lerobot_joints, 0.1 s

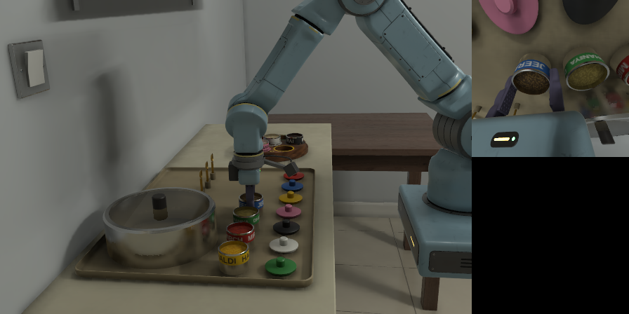R joints -22 36 -5 108 -5 41 -4, 528 152 41, 0 1 -100, -11 99 1, 53. Torso joints 527. Base. Camera 369 1107 457, 18 -94 -30, -98 -18 -5
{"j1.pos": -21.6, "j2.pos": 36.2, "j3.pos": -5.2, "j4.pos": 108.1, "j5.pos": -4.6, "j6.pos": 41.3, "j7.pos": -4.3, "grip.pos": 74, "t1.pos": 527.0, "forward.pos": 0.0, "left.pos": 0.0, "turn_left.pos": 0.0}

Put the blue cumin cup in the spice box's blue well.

{"j1.pos": -21.4, "j2.pos": 34.0, "j3.pos": -5.5, "j4.pos": 107.6, "j5.pos": -5.9, "j6.pos": 44.4, "j7.pos": -5.3, "grip.pos": 60, "t1.pos": 527.1, "forward.pos": 0.1, "left.pos": -0.2, "turn_left.pos": 0.0}
